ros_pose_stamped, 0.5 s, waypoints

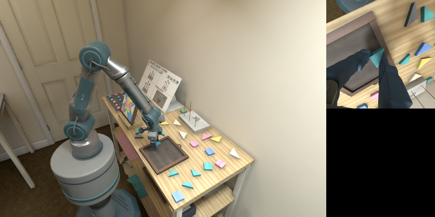R 307 -289 57, 26 12 -96, 87 41 29, 28. Base. Camera -342 -813 840, 68 49 -55, 58 -82 -1
pose: {position: {x: 0.3073, y: -0.2891, z: 0.0565}, orientation: {x: 0.530, y: 0.835, z: 0.123, w: 0.076}}
gripper: {position: 0.0277}
base: {forward: 0.0000, left: 0.0000, turn_left: 0.000}

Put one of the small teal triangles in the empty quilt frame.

pose: {position: {x: 0.2914, y: -0.2909, z: 0.0514}, orientation: {x: 0.545, y: 0.827, z: 0.116, w: 0.078}}
gripper: {position: 0.0219}
base: {forward: 0.0000, left: -0.0001, turn_left: 0.000}
